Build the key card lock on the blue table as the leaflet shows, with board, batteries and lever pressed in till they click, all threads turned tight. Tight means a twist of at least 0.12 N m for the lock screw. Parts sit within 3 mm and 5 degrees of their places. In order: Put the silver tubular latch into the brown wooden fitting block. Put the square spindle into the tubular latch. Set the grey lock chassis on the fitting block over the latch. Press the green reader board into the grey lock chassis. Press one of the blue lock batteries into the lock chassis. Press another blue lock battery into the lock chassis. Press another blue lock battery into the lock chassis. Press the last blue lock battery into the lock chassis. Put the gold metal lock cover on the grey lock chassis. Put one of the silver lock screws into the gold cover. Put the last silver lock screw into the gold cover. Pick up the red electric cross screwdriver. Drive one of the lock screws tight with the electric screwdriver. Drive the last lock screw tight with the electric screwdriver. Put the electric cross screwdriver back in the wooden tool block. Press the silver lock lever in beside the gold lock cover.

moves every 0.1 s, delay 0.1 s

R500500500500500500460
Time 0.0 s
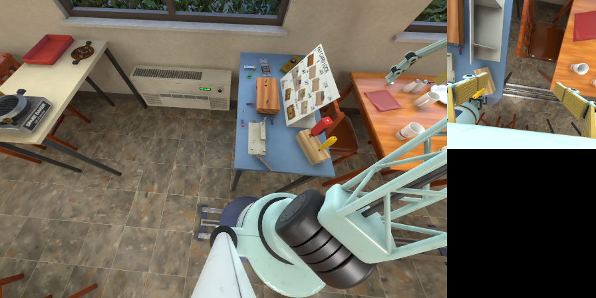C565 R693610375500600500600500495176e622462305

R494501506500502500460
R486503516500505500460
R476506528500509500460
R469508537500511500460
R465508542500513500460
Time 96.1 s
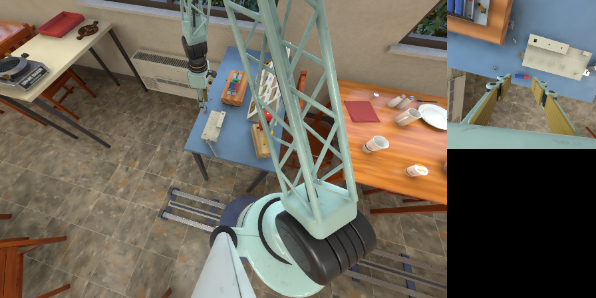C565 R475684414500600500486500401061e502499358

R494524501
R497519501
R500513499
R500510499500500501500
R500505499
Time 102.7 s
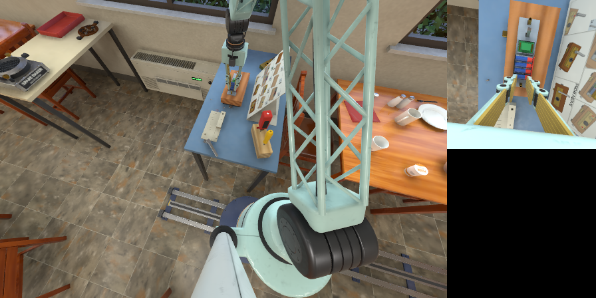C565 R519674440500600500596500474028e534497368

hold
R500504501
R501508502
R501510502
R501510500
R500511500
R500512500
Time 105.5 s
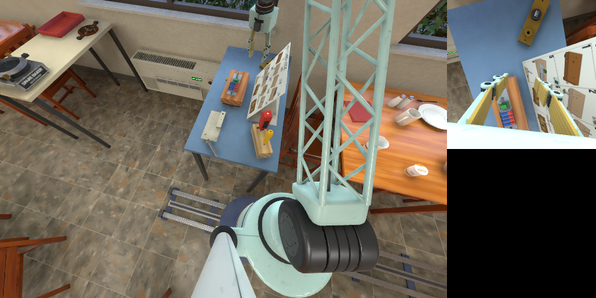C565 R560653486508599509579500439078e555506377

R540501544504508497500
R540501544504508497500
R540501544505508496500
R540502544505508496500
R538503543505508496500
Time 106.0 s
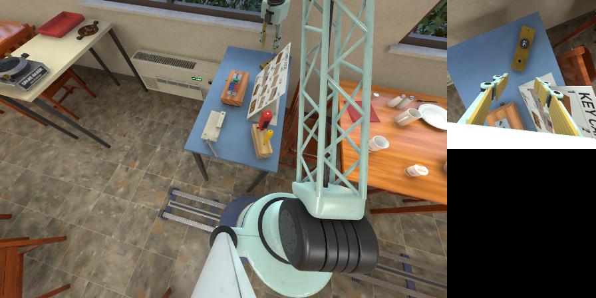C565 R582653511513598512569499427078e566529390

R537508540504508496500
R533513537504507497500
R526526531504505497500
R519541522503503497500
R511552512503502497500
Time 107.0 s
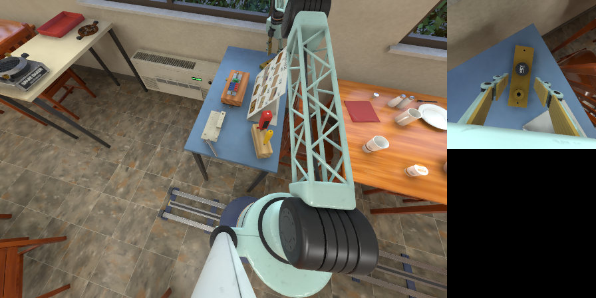C565 R598682529520597514559499420078e573570403

R500505500
hold
hold
hold
hold
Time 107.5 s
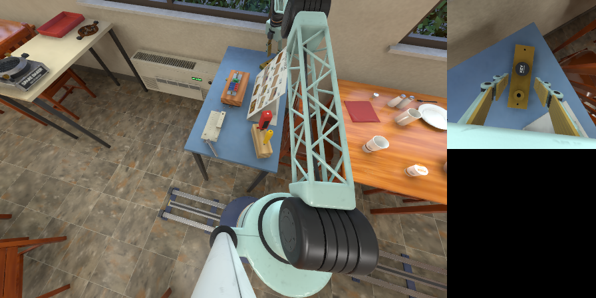C565 R598683529520597514560500420078e572570403

R500502500
R497510499
R495519498
R495522498
R498519498
R499514499
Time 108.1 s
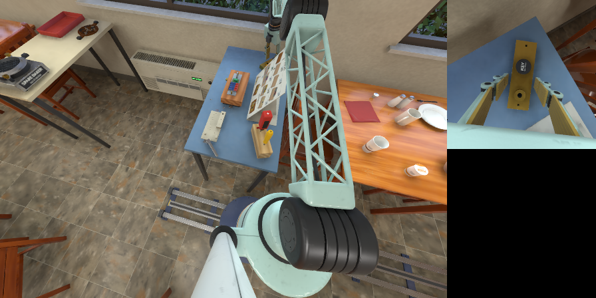C565 R597690528520597514560500420078e572573404

R500511500
R500506500
R500503500
hold
hold
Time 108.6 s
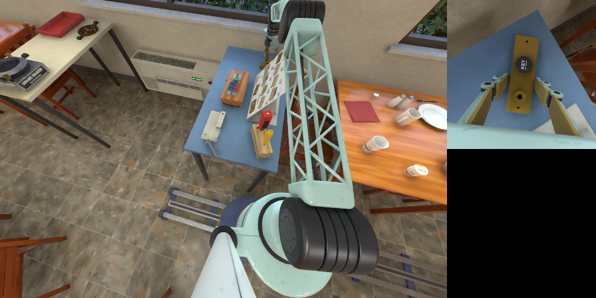C565 R596695528520597514560500420078e571575404

hold
R500500500500500500479
hold
hold
hold
hold
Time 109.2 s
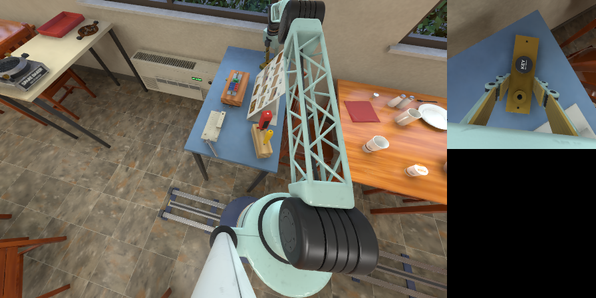C565 R596695528520597514560500420065e572575404

hold
R500498500500500500491
R500487500500499500500
R501473500500497500500
R500457500500492501500
R500448500500488501500
R500443500499485500500
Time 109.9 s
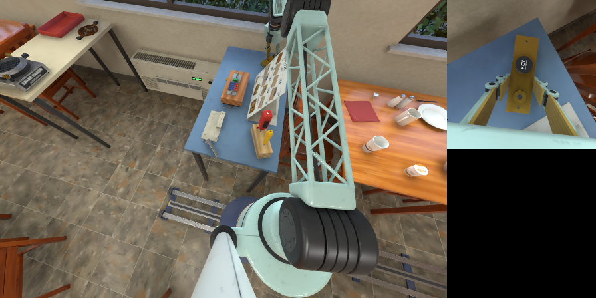C565 R597685528519597516564500423065e572567402

R499440499499483500500
R498442499499482500500
R496444496499479500500
R489452491500473500500
R483463485500467500500
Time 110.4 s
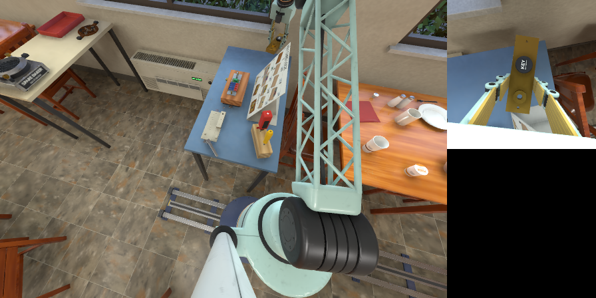C565 R596656527513597521585500448065e574544396

R478476481500465500500
R476487478499465501500
R475496477498465501500
R474499477499465501500
R474499477499465501500
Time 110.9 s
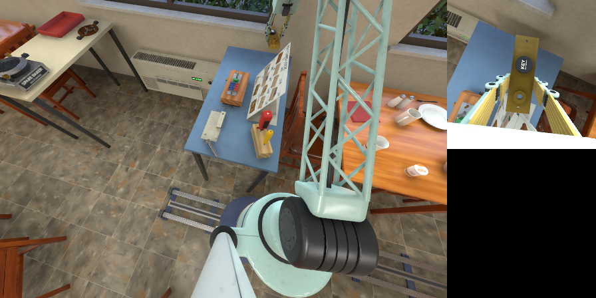C565 R585645517499597525600499508065e574522386

R474500477499465501500
R473500476498464501500
R472500475498463501500
R471500474499462501500
R470501474499461501500
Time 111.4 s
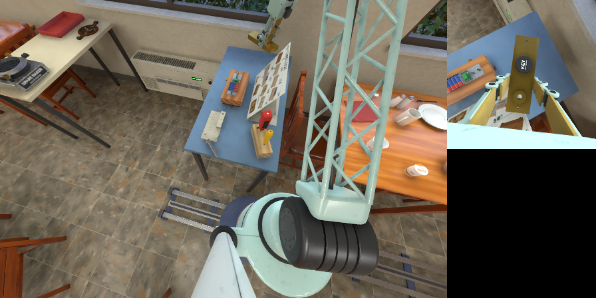C565 R569644504483597518569499572065e573514381

R468500472499459501500
R467500471499457500500
R466500470498455500500
R465500469498454500500
R465501468498453501500
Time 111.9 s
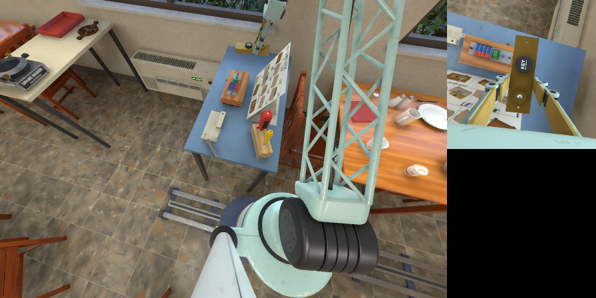C565 R554644490477597503506498600065e568512381

R465501468499453501500
R465500469499453501500
R464500468498453500500
R465504469498454499500
R467514470498456499500
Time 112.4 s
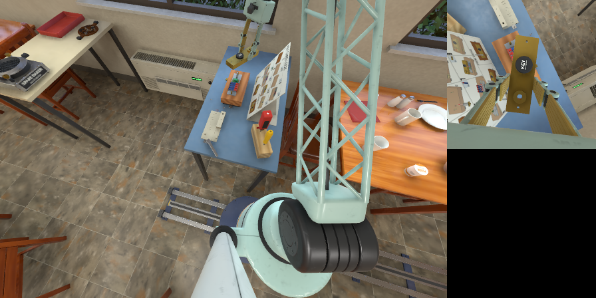C565 R536644474483597484428499570065e555512380

R473525476499464500500
R484537486499480500500
R495539496499494501500
R500531500
R501520500
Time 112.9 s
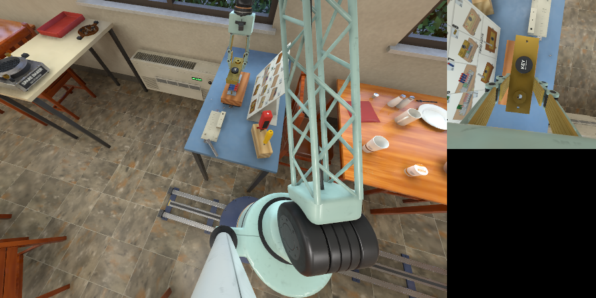C565 R525660464494597476403501526065e543518383

R500509500
R501505500
hold
R500500500
hold
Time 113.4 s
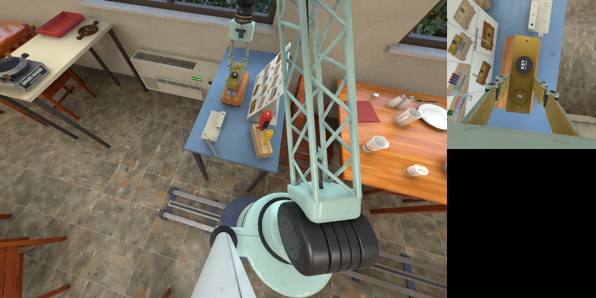C565 R526664464493597477403500526065e543519384

hold
hold
R501505500
R502512501500500499500
R502517501
R500516500
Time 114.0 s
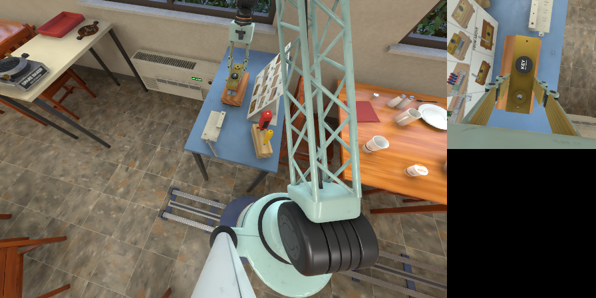C565 R526668464494597477403500526065e543522386

R500512500
R500509500
R500508500
R499508499
R499509499
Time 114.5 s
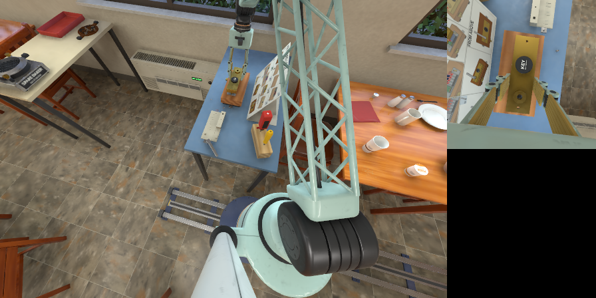C565 R526674464494597477403501526065e542525387

R500508499
R500507500
R500505500
R500504500
R500502500
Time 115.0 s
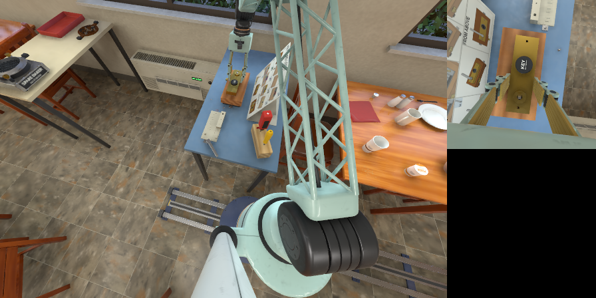C565 R526678464494597477403500526065e542527388

hold
hold
R500501500500500500513
hold
hold
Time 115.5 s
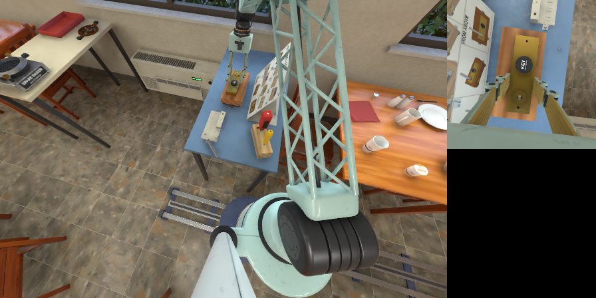C565 R526679464494597477403500526068e542527388

hold
R500494500
R500484500
R500475500
R500471500
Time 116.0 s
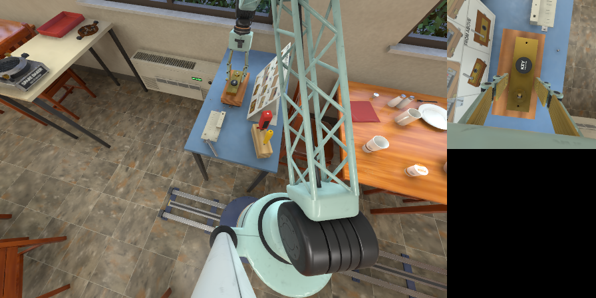C565 R526675464494597477403500526078e542526388

R491478503501504499500
R475490510502511499500
R459501515503517498500
R451509518504520498500
R447510514505524497500
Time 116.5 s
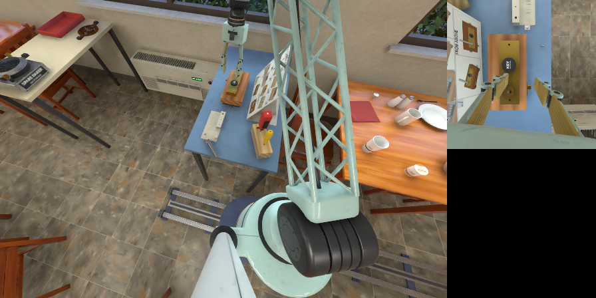C565 R511669469492598482411501546078e535523385

R446511508506528497500
R450513492507530496500
R460514473507531495500
R472512457506530495500
R483510448505526495500
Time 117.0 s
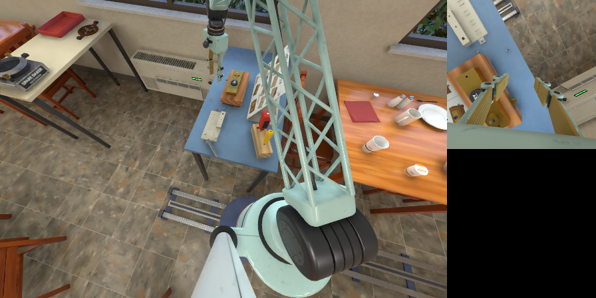C565 R490675464495600494443501582078e522520380

R491511447503522495500
R493514450501520496500
R495517462500515497500
R497516478499508498500
R499513491498504498500
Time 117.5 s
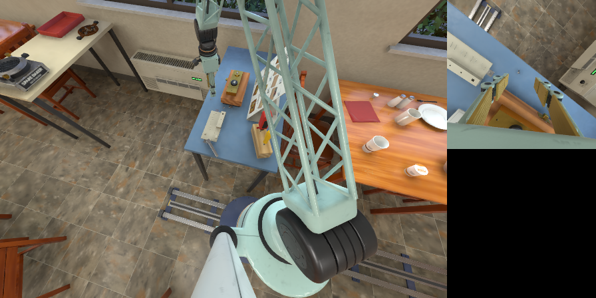C565 R485683440501600502476498597078e512507368

R500510497
R500505498
hold
hold
hold
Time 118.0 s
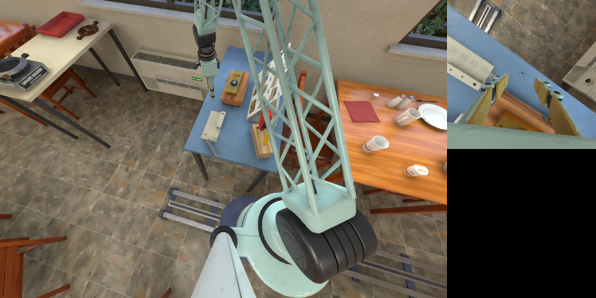C565 R485685438502600500478500598078e510509369

R500500500
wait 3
R503505500500501500460
R505511501500502500460
R505515501500502500460
R504516501501501500460
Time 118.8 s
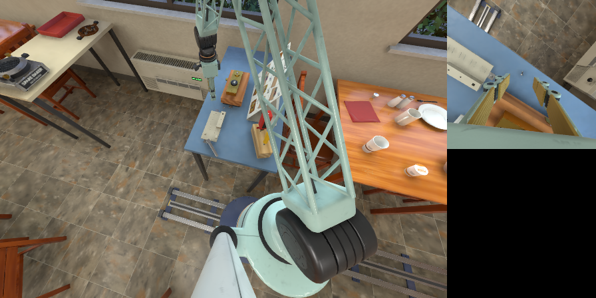C565 R486688439502600500480501598064e511510370

R503516500501501500461
R502515500
R500512500
R500508500
R500506500
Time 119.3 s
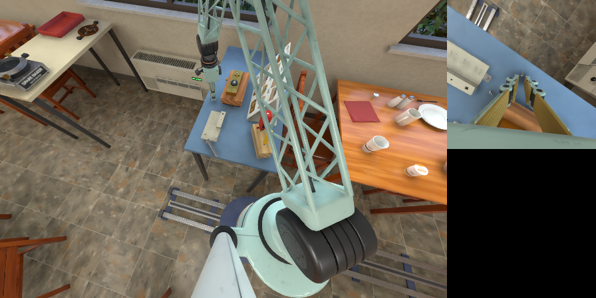C565 R487696439502600500481500598018e510515374

R500503500
hold
R500500500
hold
hold
R500500500500500500483
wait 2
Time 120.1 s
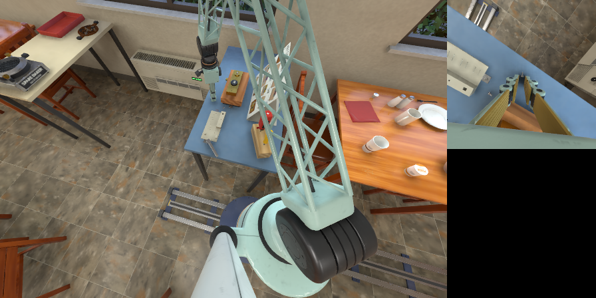C565 R487697439502600501481500598017e510516374

hold
hold
hold
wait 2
R500489500
R500477500500499500500
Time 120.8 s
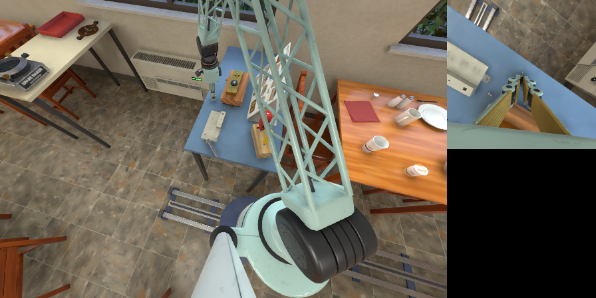C565 R487697439502600501481500598008e510515373

R500463500500497497500
R501457501501495494500
R504450503502492489500
R509449507503491485500
R517461515505491479500
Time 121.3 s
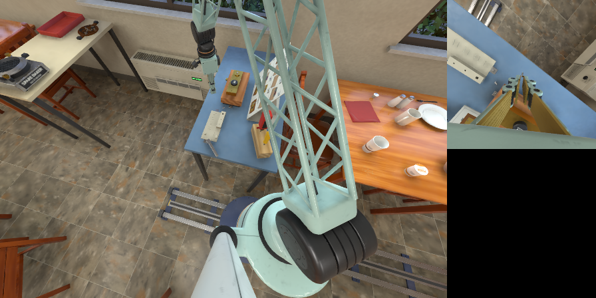C565 R488678439508600503473499596008e510504366

R526476523507492475500
R531487528510491473500
R534493530512489473500
R534498530514487474500
R530500527514485477500
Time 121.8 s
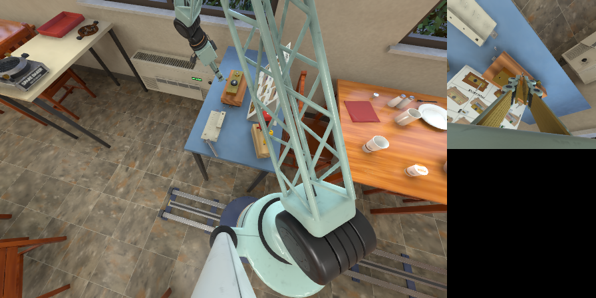C565 R503665452545587522456501590008e500506363

R525499523513484481500
R521499520512482484500
R520500520512482486500
R518499517511482488500
R516500515510481490500
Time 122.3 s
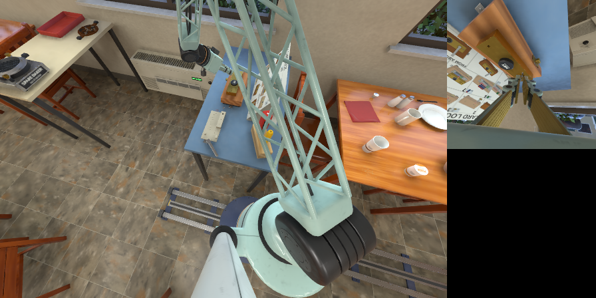C565 R515665463556566550434500575008e497510364

R516500514510482491500
R515501514511482492500
R515503514511482493500
R515505514511482494500
R515505514512481495500
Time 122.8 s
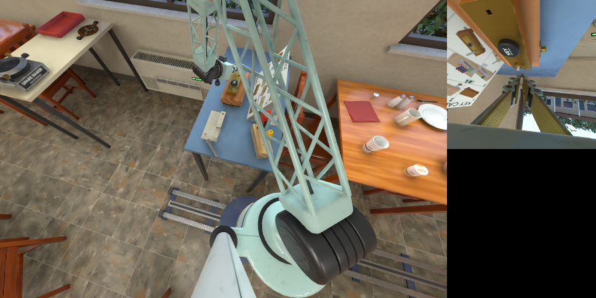C565 R523665471545547576414500551008e502514369

R512508513511483496500
R508511509508487497500
R505513505505492498500
R503510502503496499500
R503507501502498500500
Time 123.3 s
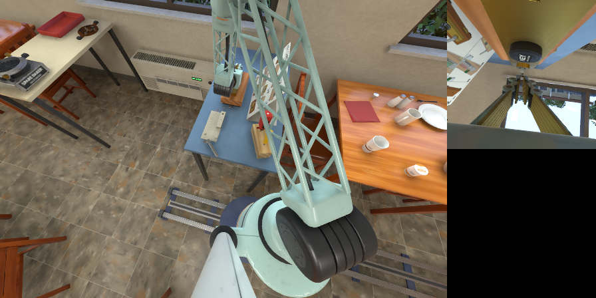C565 R529669476526532591404500528008e513525380

hold
hold
hold
hold
hold
R500502500499500499500
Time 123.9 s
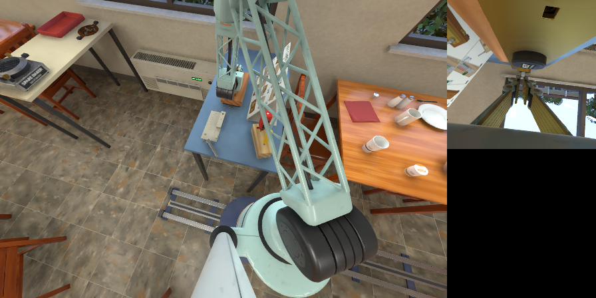C565 R529670476525531592403500526008e514528382

R499504500498500499500
R499504501498500500500
R500503501
R501503502
R501502502
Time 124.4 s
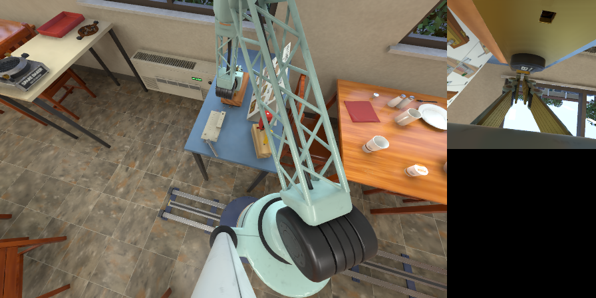C565 R529672477525532591403501526008e514528382

R501502502
hold
R500501500
R499502499
hold
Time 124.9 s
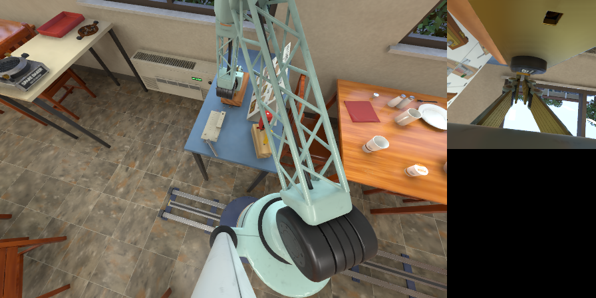C565 R530673477525533591403501526008e514528383

R500503500
hold
hold
R500501500
hold
